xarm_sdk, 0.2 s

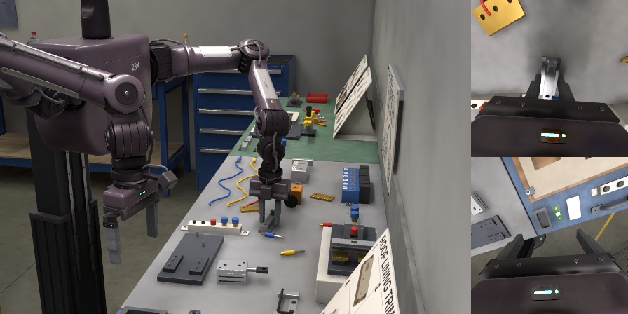R 384 -342 211, 0 0 -100, 0 -100 0, 110. L 422 248 26, 0 0 -100, 99 10 0, 33. Base. Camera 971 -1124 694, -41 86 -31, 90 43 -1
right.set_servo_cartesian([383.9, -341.9, 211.0, -179.9, 0.1, 0.0])
right.set_gripper_position(850)
left.set_servo_cartesian([422.3, 248.4, 25.9, -179.9, 0.2, 95.9])
left.set_gripper_position(255)
base.move(0.0, 0.0, 0.0)

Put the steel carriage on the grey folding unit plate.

right.set_servo_cartesian([384.0, -342.0, 210.9, -180.0, 0.1, 0.0])
left.set_servo_cartesian([422.8, 249.0, 26.3, -179.9, 0.3, 95.9])
left.set_gripper_position(0)
base.move(0.0, -0.1, 0.0)
